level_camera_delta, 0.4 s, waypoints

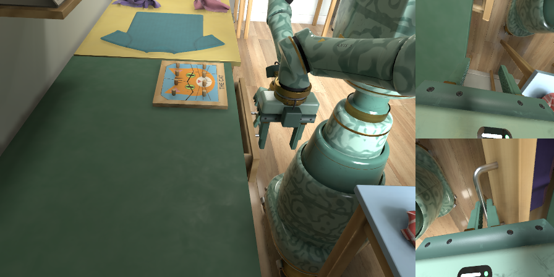R 202 624 817, -31 95 0, -95 -31 -1, 10. L 179 447 520, 0 100 0, 100 0 3, 60. Base. Camera 1307, 3 65 76, 100 -5 0

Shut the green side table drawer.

R488499500499501503498 L500500500500500500500 B500500500
